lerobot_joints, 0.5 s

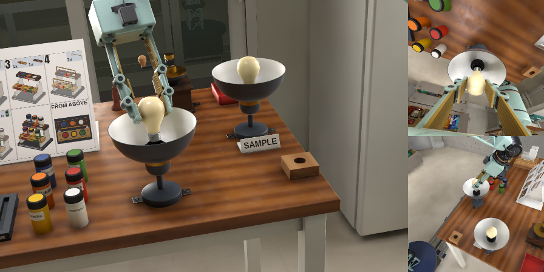R joints 48 47 78 15 87 -158, 592 -494 219, -15 56 -82, -97 -26 0, 55. Torso joints 158. Camera 651 625 703, -13 -88 -45, -98 18 -7
{"j1.pos": 48.1, "j2.pos": 47.5, "j3.pos": 78.2, "j4.pos": 15.1, "j5.pos": 86.7, "j6.pos": -158.2, "grip.pos": 31, "t1.pos": 158.4}

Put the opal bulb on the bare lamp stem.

{"j1.pos": 48.0, "j2.pos": 48.5, "j3.pos": 78.4, "j4.pos": 15.1, "j5.pos": 85.8, "j6.pos": -158.4, "grip.pos": 28, "t1.pos": 158.3}
